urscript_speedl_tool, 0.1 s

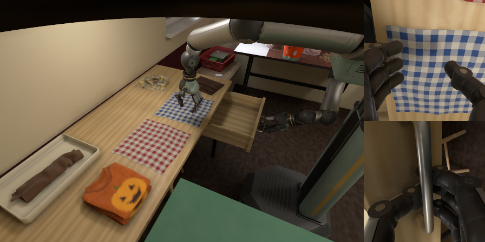R 460 760 874, -75 55 35, 50 83 -23, 0, tips 0 -1 142, 23 -1 142, 0 11 147, -23 -2 143. L 34 570 801, -1 100 0, -90 -1 43, 51, tips 0 35 145, 23 -34 147, 0 -34 147, -23 -34 147. Base. Camera 1446, 0 64 77, 100 -1 0

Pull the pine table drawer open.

speedl(in_tool([0.000, 0.017, -0.025, 0.00, 0.00, 0.00]), a=5) # right
rq_move(255) # right
set_thumb([0.000, 0.000, 0.000]) # right
set_index([0.000, 0.000, 0.000]) # right
set_middle([0.000, 0.000, 0.000]) # right
set_ring([0.000, 0.000, 0.000]) # right
speedl(in_tool([0.000, 0.000, 0.000, 0.00, 0.00, 0.00]), a=5) # left
rq_move(153) # left
set_thumb([0.000, 0.000, 0.000]) # left
set_index([0.000, 0.000, 0.000]) # left
set_middle([0.000, 0.000, 0.000]) # left
set_ring([0.000, 0.000, 0.000]) # left
set_base([0.000, 0.000, 0.00])
